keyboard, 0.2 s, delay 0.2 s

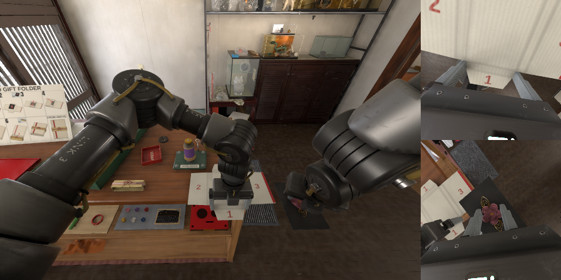R 248 396 246, 19 91 38, 91 -1 -42, 40. L 64 510 289, 0 100 0, 100 0 2, 105. Base. Camera 554, 0 62 79, 100 0 0

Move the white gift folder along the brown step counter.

R> x4 L> a1 f13 s1 x3
